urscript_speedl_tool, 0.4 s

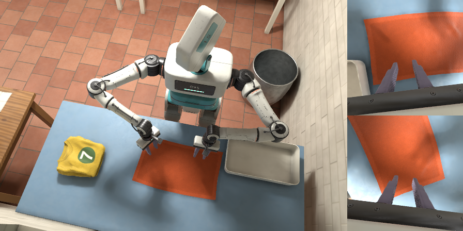R -109 1410 413, 9 98 -16, -68 -5 -73, 41. L 156 1393 374, -16 97 -17, -97 -12 19, 42. Base. Camera 1536, 1 91 41, 100 -1 0

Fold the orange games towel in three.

speedl(in_tool([-0.021, 0.095, 0.008, 0.01, -0.03, 0.16]), a=5) # right
rq_move(167) # right
speedl(in_tool([-0.056, 0.148, 0.019, -0.20, 0.07, 0.53]), a=5) # left
rq_move(166) # left
set_base([0.000, 0.000, 0.000])
